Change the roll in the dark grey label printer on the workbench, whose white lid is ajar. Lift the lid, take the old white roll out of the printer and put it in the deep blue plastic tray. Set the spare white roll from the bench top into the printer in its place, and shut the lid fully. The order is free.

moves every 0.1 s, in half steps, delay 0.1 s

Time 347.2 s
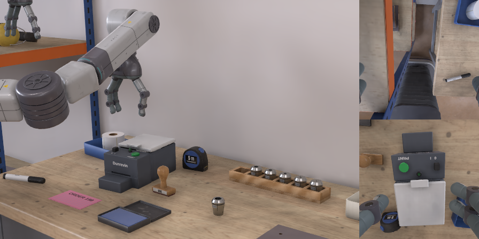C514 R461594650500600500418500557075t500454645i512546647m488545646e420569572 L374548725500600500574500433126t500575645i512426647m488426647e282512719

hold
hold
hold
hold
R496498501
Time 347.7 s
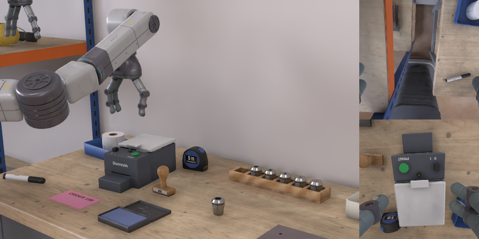C514 R461594650500600500418500557075t500454645i512546647m488545646e420569572 L374548725500600500574500433126t500575645i512426647m488426647e282512719

hold
hold
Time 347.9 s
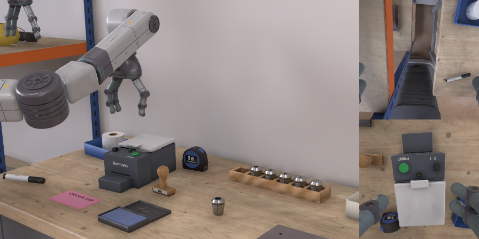C514 R461595650500600500418500557075t500454645i512546647m488545646e420569572 L374548725500600500574500433126t500575645i512426647m488426647e282512719

hold
hold
hold
hold
hold
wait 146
done
